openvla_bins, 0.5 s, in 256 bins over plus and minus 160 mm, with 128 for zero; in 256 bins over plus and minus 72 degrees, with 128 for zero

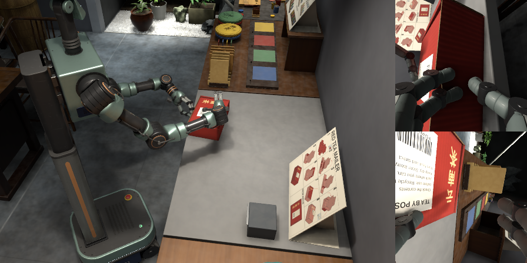R 111 -146 1830, 4 -32 95, -10 -95 -31, 92, tips 0 -56 145, 12 53 147, -12 54 146. L -38 -102 1919, 62 75 -23, -45 58 68, 11, tips 0 18 145, 12 -16 146, -12 -5 141. Base. Camera 2054, -1 -75 -67

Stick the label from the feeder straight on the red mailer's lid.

99 123 135 128 128 128 193 128 131 129 128 128 128 128 128 128 128 128 129 128 128 128 48 128 128 128 128 128 128 128 119 130 128 128 128
